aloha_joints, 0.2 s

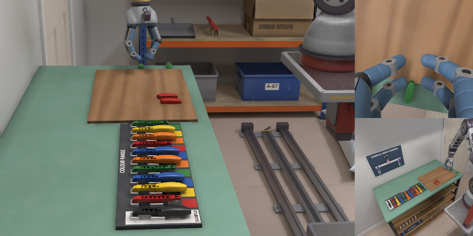R joints 30 44 99 10 43 -51, 762 -255 65, -4 16 -99, 97 23 0, 20, tips 18 -18 147, 18 18 146, -18 18 146, -18 -18 147. Torso joints 434. Base. Camera 797 1325 511, -8 -92 -38, -100 8 2
[0.531, 0.769, 1.733, 0.171, 0.758, -0.897, 0.16, 0.018, -0.018, 0.147, 0.018, 0.018, 0.146, -0.018, 0.018, 0.146, -0.018, -0.018, 0.147, 0.434, 0.000, 0.000, 0.000]

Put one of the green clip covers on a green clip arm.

[0.603, 0.826, 1.635, 0.173, 0.801, -0.834, 0.16, 0.018, -0.018, 0.147, 0.018, 0.018, 0.146, -0.018, 0.019, 0.146, -0.018, -0.019, 0.147, 0.434, 0.000, 0.000, 0.000]
